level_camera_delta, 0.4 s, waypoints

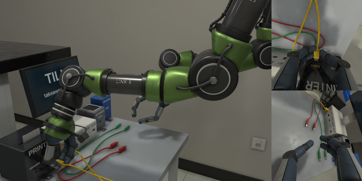R 11 375 834, -72 62 -32, -70 -64 33, 16, tips 0 -17 145, 12 16 147, -12 16 146. L -210 416 618, -10 98 15, -47 9 -88, 8, tips 0 14 145, 12 -9 146, -12 -14 146. Base. Camera 461, 0 31 95, 100 0 0

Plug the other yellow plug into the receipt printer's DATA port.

R500500500500500500499t500500500i500500500m500500500 L494499503500500500492t500490496i500509496m500508497 B500500500
